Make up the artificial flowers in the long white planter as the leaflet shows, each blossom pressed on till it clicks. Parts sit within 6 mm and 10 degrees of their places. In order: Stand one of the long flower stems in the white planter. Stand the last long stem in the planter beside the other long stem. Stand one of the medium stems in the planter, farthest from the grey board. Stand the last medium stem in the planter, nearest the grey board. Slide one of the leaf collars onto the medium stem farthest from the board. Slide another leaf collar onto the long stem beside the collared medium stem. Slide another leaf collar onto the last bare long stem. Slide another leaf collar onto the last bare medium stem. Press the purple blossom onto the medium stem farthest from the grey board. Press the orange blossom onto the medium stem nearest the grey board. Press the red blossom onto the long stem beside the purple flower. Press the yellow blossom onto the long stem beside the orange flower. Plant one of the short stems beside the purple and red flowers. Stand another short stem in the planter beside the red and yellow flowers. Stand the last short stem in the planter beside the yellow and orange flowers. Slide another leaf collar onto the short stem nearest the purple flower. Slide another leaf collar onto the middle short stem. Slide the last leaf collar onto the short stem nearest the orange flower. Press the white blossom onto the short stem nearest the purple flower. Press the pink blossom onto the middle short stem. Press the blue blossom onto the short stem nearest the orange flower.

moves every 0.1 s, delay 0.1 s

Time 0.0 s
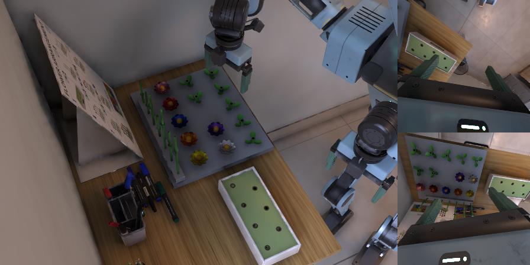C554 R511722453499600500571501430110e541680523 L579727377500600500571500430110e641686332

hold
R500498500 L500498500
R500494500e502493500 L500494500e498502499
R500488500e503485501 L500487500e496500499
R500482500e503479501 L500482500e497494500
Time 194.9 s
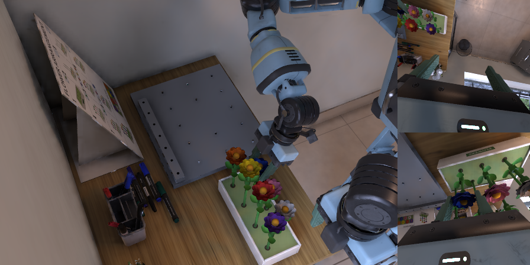C554 R529756403463591484540500408050e531683483 L549681318499600500541500409110e619645292

R501513502
R501512502
R500506502501501498500
R500500502
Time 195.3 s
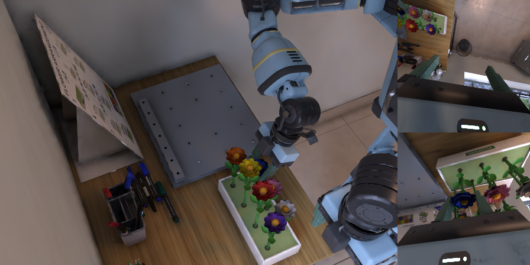C554 R529756403462591484540500408050e531683483 L549681318500600500541500409110e619645292

R500499501
hold
hold
hold
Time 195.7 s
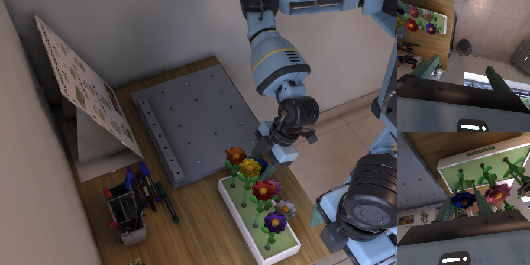C554 R529756403463592485539501408050e531683483 L548680318499600500541500409110e619645292

R500500500500500500510
R500500500500500500504
hold
hold
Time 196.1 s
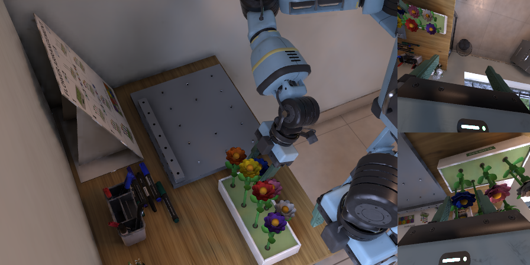C554 R529756403463592485539501408054e531683483 L548680318499600500541500409110e619645292

R501499500
R503489502
R506476503
R509466500e498480501
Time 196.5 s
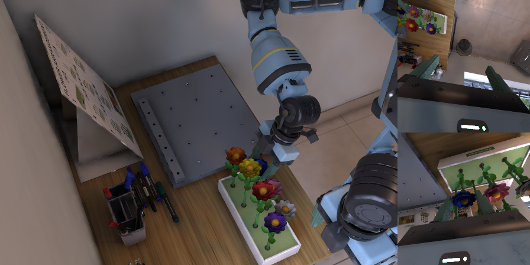C554 R530752404463592485539501408054e531681484 L548681318499600500541500409110e619645292

R509460496e497476496
R509458490e497476491
R508459486e498478486
R507458483e499478483
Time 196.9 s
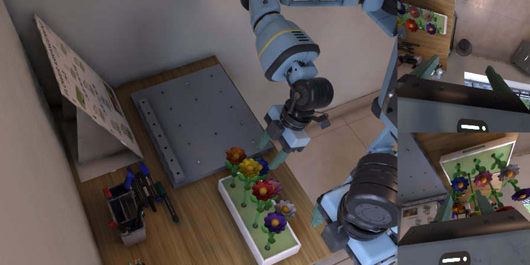C554 R534735401463592484539500408054e530670480 L549681318500600500541500409110e619645292

R507460482e499478482
R507461481e500478480
R506461481e501478481
R505468485
